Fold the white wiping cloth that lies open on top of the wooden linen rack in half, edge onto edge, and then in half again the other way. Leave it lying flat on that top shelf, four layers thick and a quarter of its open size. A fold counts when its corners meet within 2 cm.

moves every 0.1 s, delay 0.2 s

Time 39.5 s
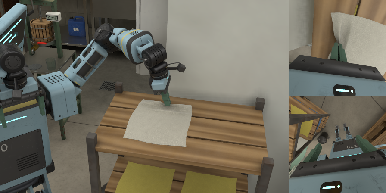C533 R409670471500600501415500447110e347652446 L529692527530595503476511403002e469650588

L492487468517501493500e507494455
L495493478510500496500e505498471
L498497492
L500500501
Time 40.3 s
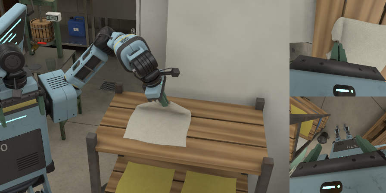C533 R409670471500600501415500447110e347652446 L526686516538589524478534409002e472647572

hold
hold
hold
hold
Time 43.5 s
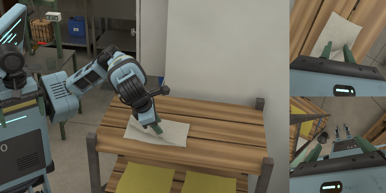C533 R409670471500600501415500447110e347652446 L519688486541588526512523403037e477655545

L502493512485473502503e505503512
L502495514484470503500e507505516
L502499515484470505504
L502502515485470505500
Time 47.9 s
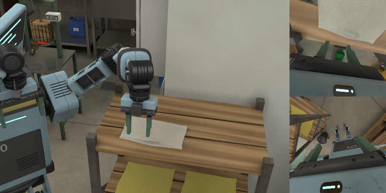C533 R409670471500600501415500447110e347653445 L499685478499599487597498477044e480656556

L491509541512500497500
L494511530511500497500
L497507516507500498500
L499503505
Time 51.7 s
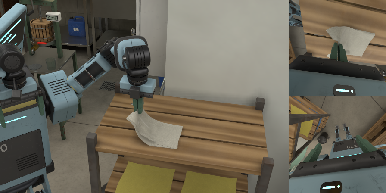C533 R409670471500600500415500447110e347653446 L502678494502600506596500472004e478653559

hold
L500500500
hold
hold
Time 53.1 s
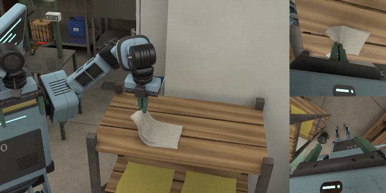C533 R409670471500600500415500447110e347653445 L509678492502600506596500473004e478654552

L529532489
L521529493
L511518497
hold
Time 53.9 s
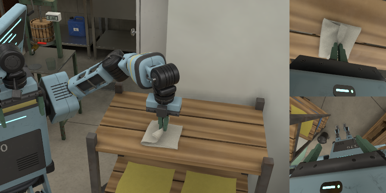C533 R409670471500600501415500447110e347653445 L522692486502600506596499473004e482660545

hold
L499499500
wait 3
L512501499
L523500498
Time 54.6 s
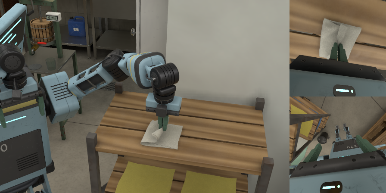C533 R409670471500600501415500447110e347653445 L522692486502600506596499473004e481660545

L518501498
hold
hold
hold
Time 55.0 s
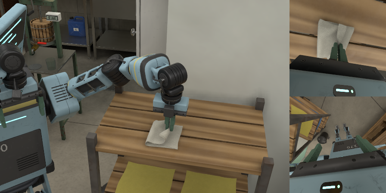C533 R410670470500600501415500447110e347653445 L528692486502600506596500473004e481662539

L500500500
hold
L501501499
L502502499
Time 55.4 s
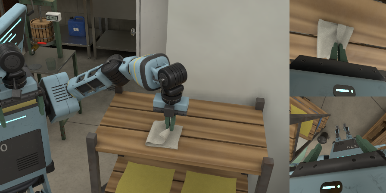C533 R409670471500600500415500447110e347653445 L528692486502600506596499473004e481662539

L503502499500499500522
hold
L501501500500500500500
hold
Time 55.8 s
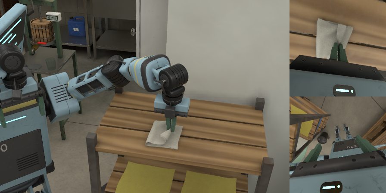C533 R409670471500600500415500447110e347653445 L529692485502600506597499474013e481663538

L503499500499500498500
L510498497498500493500
L516500496497500489500
L516503495497500488500
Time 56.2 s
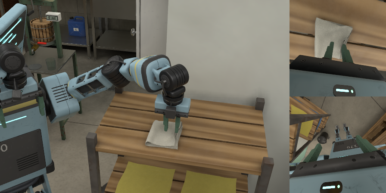C533 R409670471500600501415500447110e347653445 L530692485505600505596497474026e481662539

L514506496497500489500
L512509497498500493500
L509510498499500497500
hold
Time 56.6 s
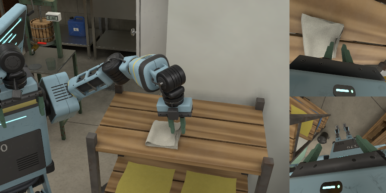C533 R409670471500600501415500447110e347653445 L537694483521598501595480474026e482662543

L501497499
L500483500500500502500e498502486
L499474500501500503500e496506477
L499483500
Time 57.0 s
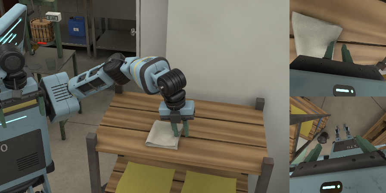C533 R409670471500600501415500447110e347653445 L538694483522598501594479474026e482663541

L500496500501500501500
hold
hold
hold
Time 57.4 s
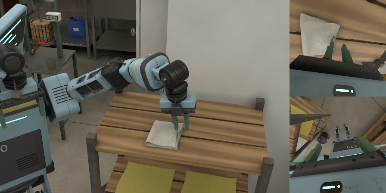C533 R409670471500600501415500447110e348653445 L538688483519598502595482474026e481664536

hold
L500501498
hold
hold
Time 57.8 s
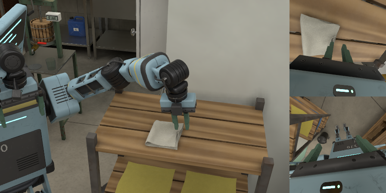C533 R409670471500600501415500447110e348653445 L538688483519598502595482474026e481664536

L498498502500500500503
L490491508
L480484516
L471479524
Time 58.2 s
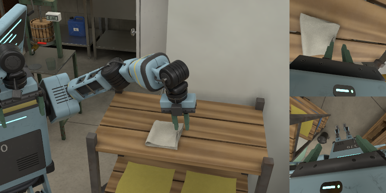C533 R409670471500600501415500447110e348653445 L538688483519598502595482474029e481662538

L466478529500500500503e501488546
L463480530
L463482530
L462483531500500501500e491489541
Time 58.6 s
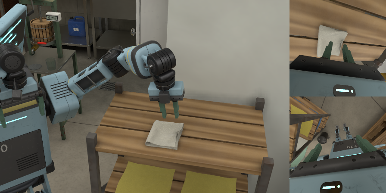C533 R409670471500600501415500447110e348653445 L523678495520598502595481474032e481657557

L461484532500500501503e484484540
L460485532e480484539
L461488531e480487535
L468490525e482490528
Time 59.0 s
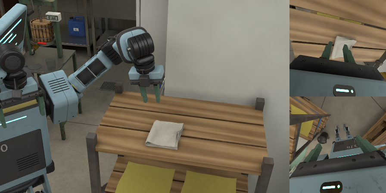C533 R409670471500600500415500447110e347653446 L508672507520598501595481474035e475651575

L477492519e487494521
L488496510
L496499504
L500500500
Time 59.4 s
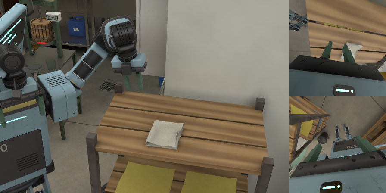C533 R409670471500600501415500447110e347653445 L496668517519598502595482474035e470649584

hold
hold
hold
L500499500
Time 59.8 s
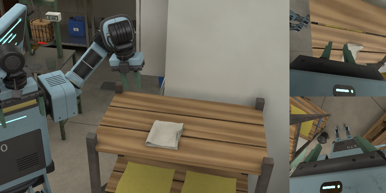C533 R409670471500600501415500447110e347653445 L496668517519598502595482474035e470649584

L500499500
hold
hold
hold
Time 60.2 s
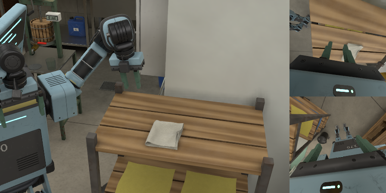C533 R409670471500600501415500447110e347653445 L496668517519598502595482474035e470649584

hold
hold
hold
hold
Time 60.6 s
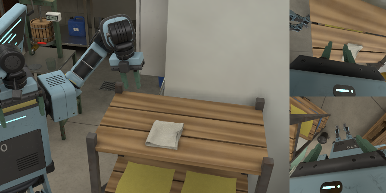C533 R409670471500600501415500447110e347653445 L496668517519598502595482474035e470649584

hold
hold
hold
hold
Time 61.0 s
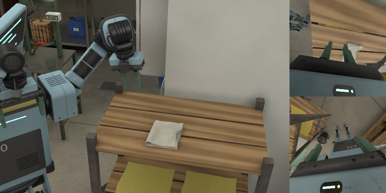C533 R409670471500600501415500447110e347653445 L496668517519598502595482474035e470649584

done
